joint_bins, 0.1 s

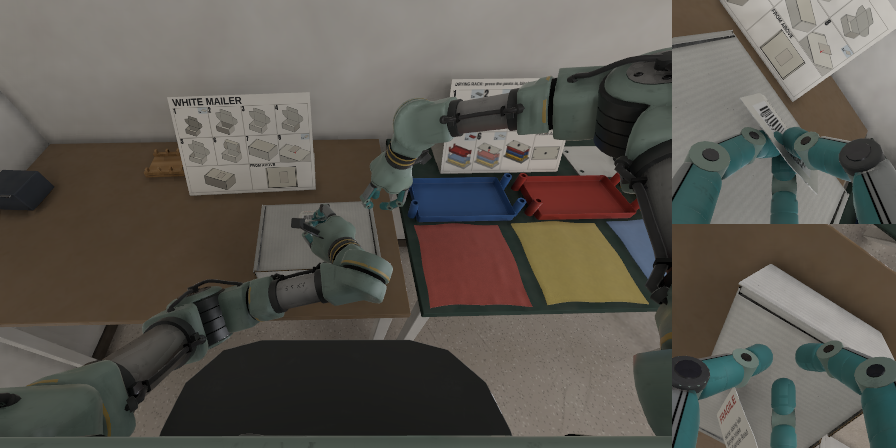R joints 98 23 -121 87 114 -59 -106, 577 -99 199, 14 17 -98, -99 -3 -15, 20, tips 0 -18 146, 16 9 146, -16 9 147. L joints 39 6 -74 108 35 -152 -53, 516 40 204, 83 36 -43, 49 -10 87, 0, tips 0 7 146, 5 -5 145, -6 -3 146. Torso joints 494. Base. Head 0 52. Camera 102 -1 722, 61 0 -79, 0 -100 0

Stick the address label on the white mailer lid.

128 128 128 128 128 128 128 36 128 128 128 128 128 128 128 128 128 129 128 127 127 128 129 128 0 128 128 128 128 128 128 128 128 128 128 128 128 128 128 128
